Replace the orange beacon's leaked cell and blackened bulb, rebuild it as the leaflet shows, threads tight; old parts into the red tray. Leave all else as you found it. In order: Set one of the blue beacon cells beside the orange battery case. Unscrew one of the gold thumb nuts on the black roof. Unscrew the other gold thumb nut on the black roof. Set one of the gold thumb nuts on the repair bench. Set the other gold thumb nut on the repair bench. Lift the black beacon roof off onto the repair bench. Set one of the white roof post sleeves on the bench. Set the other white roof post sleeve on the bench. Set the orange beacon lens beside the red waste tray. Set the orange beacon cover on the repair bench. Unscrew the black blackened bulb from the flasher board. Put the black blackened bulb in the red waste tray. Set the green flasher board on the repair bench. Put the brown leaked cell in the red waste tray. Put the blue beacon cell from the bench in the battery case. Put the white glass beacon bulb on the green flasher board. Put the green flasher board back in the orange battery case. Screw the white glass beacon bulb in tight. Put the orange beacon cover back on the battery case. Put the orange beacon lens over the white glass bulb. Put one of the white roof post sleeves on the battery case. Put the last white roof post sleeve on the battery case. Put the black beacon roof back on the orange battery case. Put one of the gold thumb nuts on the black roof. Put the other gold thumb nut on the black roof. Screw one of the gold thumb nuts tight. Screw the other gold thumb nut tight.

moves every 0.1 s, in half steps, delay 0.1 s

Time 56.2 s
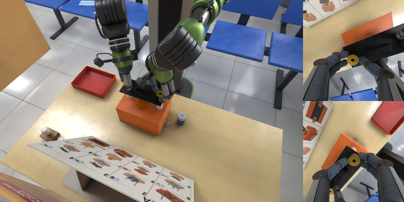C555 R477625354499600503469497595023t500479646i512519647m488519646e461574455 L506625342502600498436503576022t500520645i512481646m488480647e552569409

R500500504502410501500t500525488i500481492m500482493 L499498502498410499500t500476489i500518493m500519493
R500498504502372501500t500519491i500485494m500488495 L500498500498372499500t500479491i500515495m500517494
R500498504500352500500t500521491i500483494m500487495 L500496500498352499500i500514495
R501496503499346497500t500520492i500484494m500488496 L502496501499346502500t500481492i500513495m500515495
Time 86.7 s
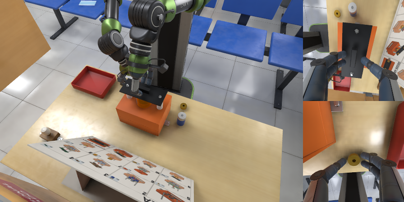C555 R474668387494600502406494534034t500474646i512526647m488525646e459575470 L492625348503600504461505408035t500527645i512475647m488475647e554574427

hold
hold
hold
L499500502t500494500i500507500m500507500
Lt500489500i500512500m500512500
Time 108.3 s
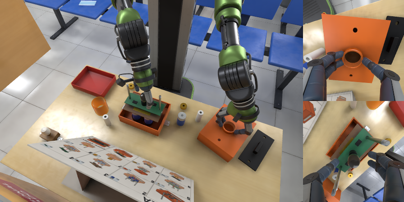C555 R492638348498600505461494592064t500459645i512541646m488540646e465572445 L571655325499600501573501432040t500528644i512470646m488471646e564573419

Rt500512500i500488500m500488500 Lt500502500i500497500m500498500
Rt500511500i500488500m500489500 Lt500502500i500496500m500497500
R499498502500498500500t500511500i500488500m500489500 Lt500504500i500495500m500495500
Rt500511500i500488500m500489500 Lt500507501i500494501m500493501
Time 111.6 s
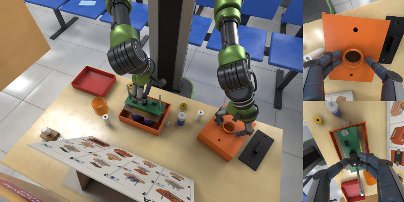C555 R492637349497600495447494415021t500481644i512519646m488519646e468561420 L570655325500600500573501432059t500538646i512462646m488462646e564573420

R500498500500598500500t500494500i500507500m500506500
R500498500500632500500t500491501i500509500m500508500
R501498503500648500500i500506500m500506500
R501498503498654499500
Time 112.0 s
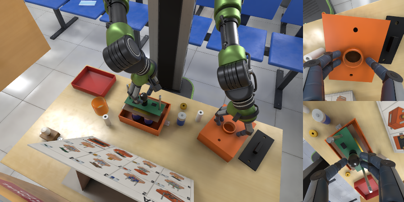C555 R492637348493600498407493463037t500473645i512527646m488526646e466565427 L570655325500600500573501432059t500538645i512462646m488462646e564573420

R501498503498656499500t500498501
R502498501496656498500
R500498500496654498500
R501498498496650500500
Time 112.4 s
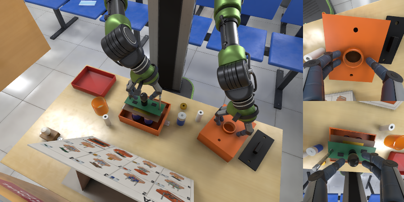C555 R491637349494600504407493537038t500472645i512528646m488527646e464571440 L570655326500600500573501432059t500539645i512462646m488462646e564573420

R501500494498644499500
R503498495497608501500
R502498496496562500500
hold
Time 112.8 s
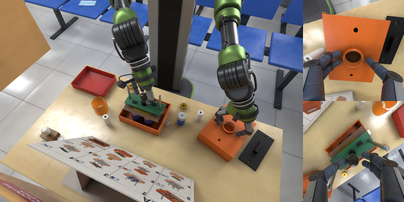C555 R492637348498600506459494591039t500471646i512528646m488527646e465572444 L570655325500600500573501432059t500538645i512462646m488462646e564573420

R499498502
hold
hold
Rt500507500i500494500m500494500
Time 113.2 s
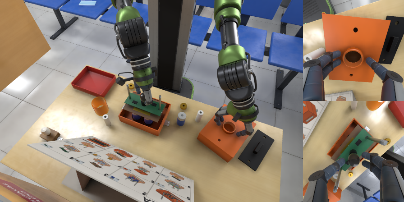C555 R492637348498600505461494592039t500471646i512528646m488527646e465572445 L570655325500600500573501432059t500539645i512462646m488462646e564573420

Rt500503500i500499500m500499501
R498500504t500511497i500492498m500493499
R498500504500498500500t500503500i500497500m500498500
R498500504500496500500t500504500i500496500m500495500
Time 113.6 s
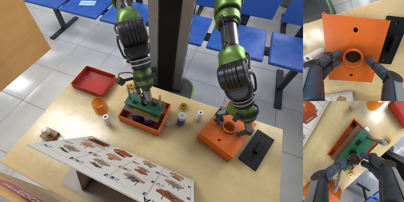C555 R492637348498600505461494592026t500479644i512522645m488523646e465572445 L570655325500600500573501432059t500539645i512462646m488462646e564573420

R499500502500486500500t500502501i500497501m500496501
R501500503502452501500t500503501i500496501
R501500503502410501500i500496500m500496500
R501498503500376500500t500511496i500492497m500492497
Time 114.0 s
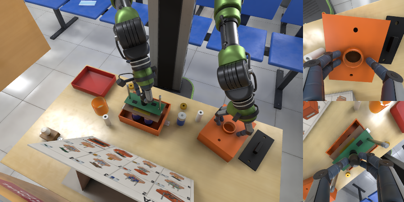C555 R492637348495600505436493576022t500480646i512519647m488519647e465572444 L570655325500600500573501432059t500539645i512462646m488462646e564573420

R503498504501358498500t500522489i500485493m500484493
R501498503499350497500t500523488i500485493m500484493
R501496503500346496500t500521491i500486496m500485495
R502498505502344496500t500520491i500485495
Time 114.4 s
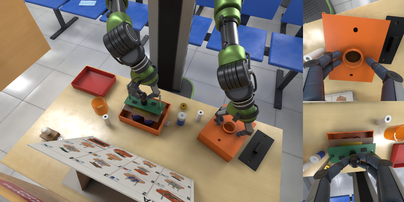C555 R492637348493600501401493515018t500483644i512518646m488518646e464569436 L570655325500600500573501432059t500539645i512462646m488462646e564573420

R502496505501344498500t500523490i500483494m500482494
R500496504503344499500t500522490m500482493
R500496504503346499500t500521490
R500496504504382500500t500520491i500484494 Lt500501501
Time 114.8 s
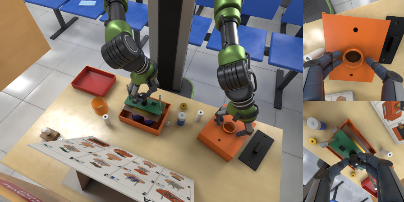C555 R492637348495600495425493434018t500483644i512518646m488518646e467563424 L570655325500600500573501432059t500539645i512462646m488462646e564573420

R502496505
R500496504503472499500m500483494
hold
hold
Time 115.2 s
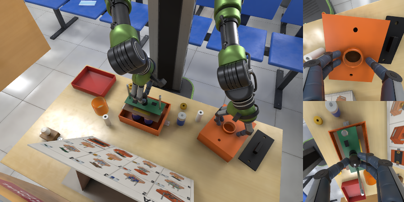C555 R492637349497600495448494415018t500483644i512518646m488518646e468561420 L570654325500600500573500432059t500538646i512462646m488462646e564573420

Rt500519492
Ri500485495
Rt500512496i500491497m500490497
Rt500502500i500498500m500498500 Lt500502499
R501498503500502500500t500499500i500501500m500501500
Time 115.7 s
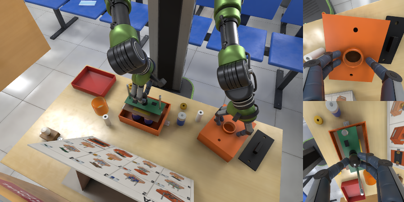C555 R492637349497600495448494415020t500482645i512519646m488519647e468561420 L570655325500600500573500432059t500539646i512462646m488462646e564573420

R501498503500504500500t500498500i500503500m500503500
R499498502500524500500t500497499i500504499m500504499
R500498500499568502500t500494500i500506500m500507500 Li500501500
R500498500499610502500t500492500i500507500m500507500
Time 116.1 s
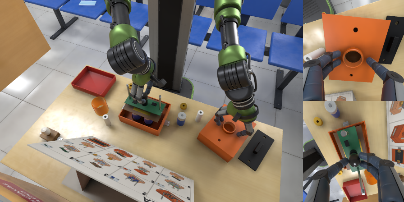C555 R492637348495600496432494427029t500477645i512523646m488524646e468562421 L570655325499600501573501432060t500540645i512462646m488462646e564573420

R500498500500640500500 Lt500500501
R501498503499650497500
R501498503499654497500t500498500
R501498503498654499500
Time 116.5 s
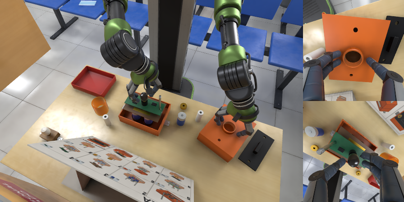C555 R492637348493600501400493501039t500472645i512528646m488528646e465567431 L570655325500600500573501432060t500539646i512463646m488462646e564573420

R500498500498654499500
R500498500497654501500 Lt500499500
R500498496496650500500
R503500495496636500500
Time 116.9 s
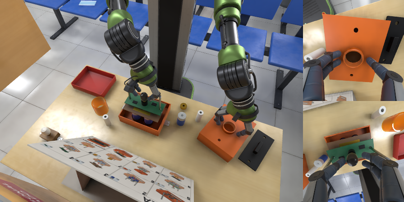C555 R491637349495600506428492569039t500472645i512528646m488528646e464571442 L570655326500600500573501432060t500540646i512463646m488462646e564573420

R503498495496594500500
hold
hold
hold
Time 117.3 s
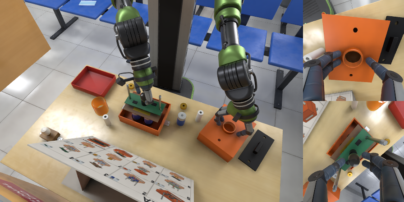C555 R492636348498600506461494592039t500472645i512528646m488528646e465572445 L570655325500600500573500432059t500538646i512463646m488462646e564573420

hold
Rm500499500
Rt500508500i500492500m500491500
Rt500503500i500497500m500497500 Lt500500499
Rt500516495i500487497m500487497
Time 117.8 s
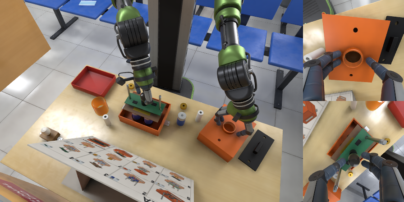C555 R492636348498600506461494592030t500476645i512524646m488523647e465572445 L570655325500600500573500432059t500539646i512463646m488462646e564573420

R498500504500498500500t500504500i500496500m500495500
R498500504500496500500t500502501 Lt500499500
R498500504500486500500t500502500i500498500m500497499 Li500499500
R498500504500452500500t500519492i500485495m500485494
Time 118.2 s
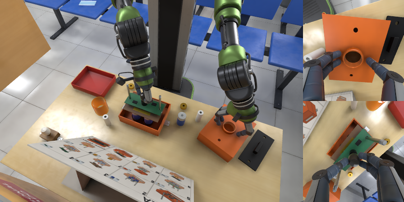C555 R492637348497600506459494591022t500480645i512520646m488519646e465572445 L570655325499600501573501432059t500539645i512463646m488462646e564573420

R500500504500410500500t500533481i500475488m500475488 Li500499501
R501498503500376500500t500532481i500475488m500474488 Lt500500501
R501498503499358497500t500532481i500474488m500473487
R501498503499348497500m500472487
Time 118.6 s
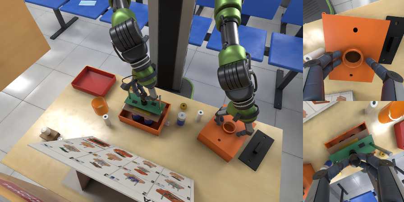C555 R492637348493600503411492546017t500483643i512517645m488518645e464571441 L570655325499600501573501432058t500538646i512463647m488462646e564573420

R501498503500344496500
R503498504501344498500t500532482i500473488
R501498503501344498500
R500498504503344499500 Li500499500
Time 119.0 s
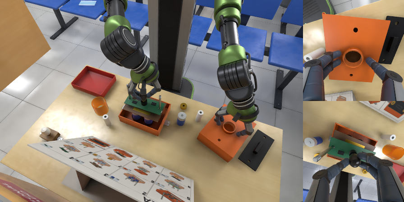C555 R492637348493600496408493462017t500483642i512517645m488518645e465567430 L570655325500600501573501432059t500538646i512463647m488462646e564573420

R500498504503348499500
R500496504505384498500
R500496504505430498500
R500496504503470499500
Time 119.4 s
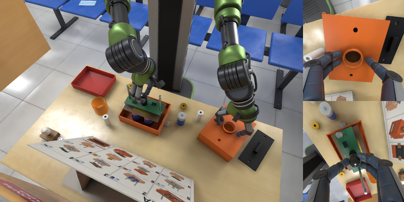C555 R492637349497600495444494417017t500484642i512517645m488518645e468561420 L570655325500600501573501432059t500538646i512462647m488462646e564573420

Rt500530483i500474488
Lt500501500
hold
Rt500519491i500484494m500483493 Li500500499
Rt500503499i500497499m500497499
R499498502500502500500t500499500i500501500m500501500
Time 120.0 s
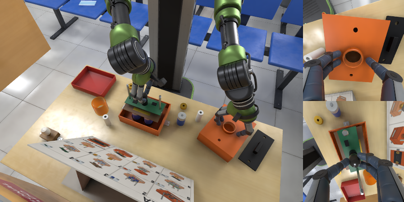C555 R492636349497600495448494415018t500483643i512518646m488518645e468561420 L570655325500600500573501432059t500538646i512463646m488462646e564573420

R499498502500506500500t500498500i500502500m500502500
R499498502500526500500t500497500i500503500m500503500 Li500500501
R500498500500568500500t500494500i500507500m500506500
R500498500500610500500t500491501i500508500m500508500
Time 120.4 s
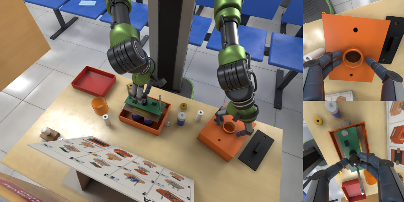C555 R492636349496600495442494419024t500480643i512520646m488521646e468562421 L570655325500600500573501432059t500538646i512462646m488462646e564573420

R499500502500638500500t500492502i500506501m500506501 Lt500501500
R499498502498650499500t500496502
R501498503498654499500
R502498501498654499500t500500501
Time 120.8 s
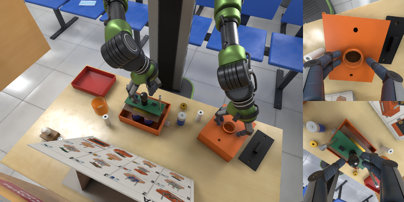C555 R492636348493600499402493480039t500471645i512527647m488528646e465567432 L570655325500600501573501432059t500539646i512463647m488462646e564573420

R502498501498654499500
R500498500496654498500t500499500
R499498497494650499500
R502500496496636500500 Li500499500
